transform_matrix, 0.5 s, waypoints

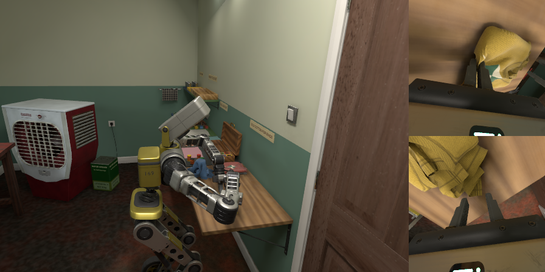R 335 -195 792, 0 0 -100, 90 -43 0, 35. L 342 13 779, 1 -42 -91, 1 -91 42, 5. Base. Camera -30 -1246 1570, 19 93 -31, 98 -19 3
right matrix: 0.427 0.904 0.000 0.335 0.904 -0.427 -0.001 -0.195 -0.002 0.000 -1.000 0.792; gripper: 0.035
left matrix: 1.000 0.012 0.008 0.342 0.014 -0.906 -0.423 0.013 0.002 0.423 -0.906 0.779; gripper: 0.005
base: 0.000 0.000 0.000

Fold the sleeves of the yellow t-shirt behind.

right matrix: 0.547 0.837 -0.002 0.337 0.837 -0.547 0.000 -0.193 -0.001 -0.001 -1.000 0.774
left matrix: 1.000 0.011 0.008 0.342 0.014 -0.907 -0.421 0.013 0.003 0.421 -0.907 0.779; gripper: 0.000
